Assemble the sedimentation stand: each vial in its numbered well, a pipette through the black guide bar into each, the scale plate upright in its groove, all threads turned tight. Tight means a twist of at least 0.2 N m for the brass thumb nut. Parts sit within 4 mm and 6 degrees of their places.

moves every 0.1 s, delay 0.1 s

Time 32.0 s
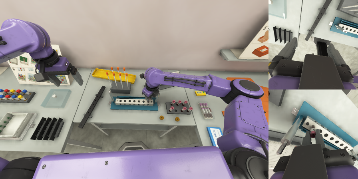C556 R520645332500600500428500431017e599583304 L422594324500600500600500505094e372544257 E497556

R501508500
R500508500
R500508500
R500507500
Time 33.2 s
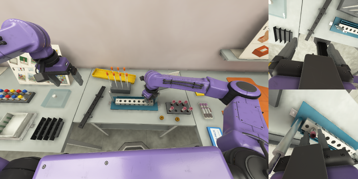C556 R521650332500600500428500431028e599585304 L422594324500600500600500505094e372544257 E497556

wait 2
R500499500
R500493500
R500485500500502500500e501496500
R503469502500510500500
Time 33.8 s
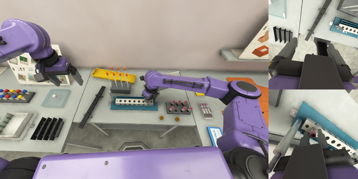C556 R521648332500600500427500431028e599584304 L422594324500600500600500505094e372544257 E497556

R507456506500520500500
R518449516500530500500
R529450526500538500503e515471491
R541461537500540500500
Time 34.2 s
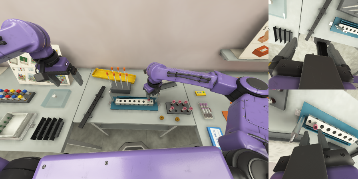C556 R525634336500600500412500452028e602576303 L422594324500600500600500505094e372544257 E497556

R549473543500539500500
R555486544500537500500
R558494539500536500500
R560500521500536500500e525499476
